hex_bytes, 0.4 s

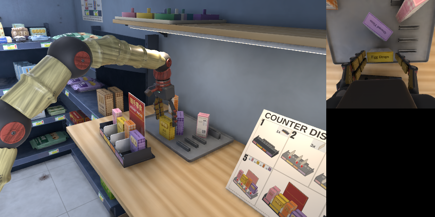R 27 469 967, 11 99 9, 61 1 -79, 96. Base. Camera 565, 1 39 92, 100 -2 0

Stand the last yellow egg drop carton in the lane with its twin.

7FE7F87FF800800800736800800800
